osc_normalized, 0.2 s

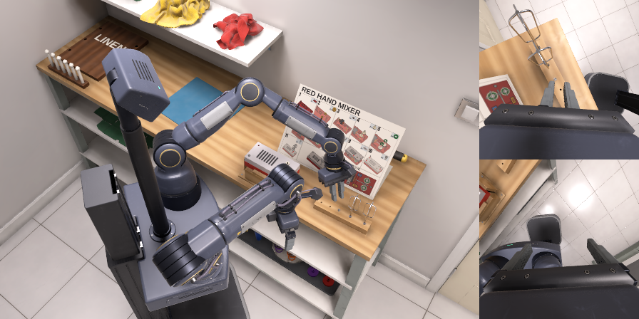R 296 -242 346, 0 0 -100, -1 -100 0, 110. L 586 -60 112, 4 -37 -93, -99 -13 0, 18. Base. Camera 17 -838 1484, 17 60 -79, 95 -30 -2

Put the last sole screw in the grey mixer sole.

[0.000, 0.000, 0.000, 0.000, 0.000, 0.000, -1.00, 0.057, -0.067, -0.163, -0.056, -0.027, 0.294, 0.68, 0.000, 0.000, 0.000]
